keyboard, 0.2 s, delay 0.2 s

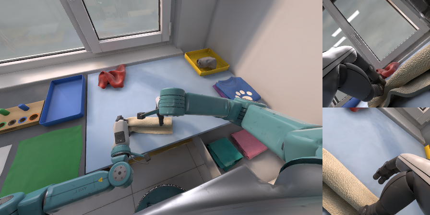R -5 444 270, -5 99 -10, -8 10 99, 62, tips 15 8 125, 21 85 126, 4 85 125. L -162 463 253, -18 64 75, 19 77 -61, 0, tips 13 -37 124, 21 -43 123, 5 -50 126. Base. Head -20 54. Camera 1204, 0 81 58, 100 0 0

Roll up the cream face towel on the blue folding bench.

R> f11 s1
